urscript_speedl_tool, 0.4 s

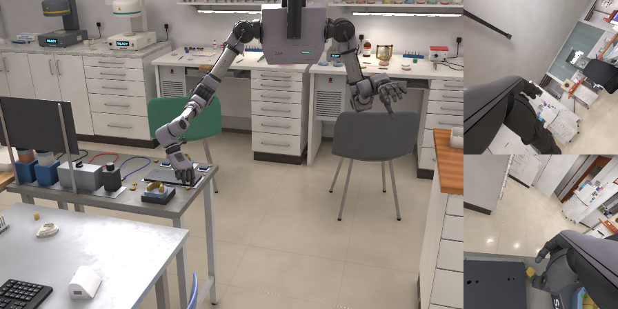R -217 926 1813, 1 100 -1, 64 -1 -77, 13, tips 15 27 124, 22 66 126, 5 43 74, -11 40 66, -27 38 59. L 578 582 1698, 15 57 -81, 28 76 59, 96, tips 15 12 123, 26 -105 124, 5 -106 125, -16 -106 122, -40 -102 103. Base. Camera 958, -1 40 91, 100 3 0

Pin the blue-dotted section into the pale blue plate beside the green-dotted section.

speedl(in_tool([0.002, 0.000, 0.041, 0.00, 0.00, 0.00]), a=5) # right
rq_move(221) # right
set_thumb([0.000, 0.000, 0.000]) # right
set_index([0.000, 0.000, 0.000]) # right
set_middle([0.000, 0.000, 0.000]) # right
set_ring([0.000, 0.000, 0.000]) # right
set_little([0.000, 0.000, 0.000]) # right
speedl(in_tool([0.000, 0.000, 0.000, 0.00, 0.00, 0.00]), a=5) # left
rq_move(0) # left
set_thumb([0.000, 0.000, 0.000]) # left
set_index([0.000, 0.000, 0.000]) # left
set_middle([0.000, 0.000, 0.000]) # left
set_ring([0.000, 0.000, 0.000]) # left
set_little([0.000, 0.000, 0.000]) # left
set_base([0.000, 0.000, 0.000])
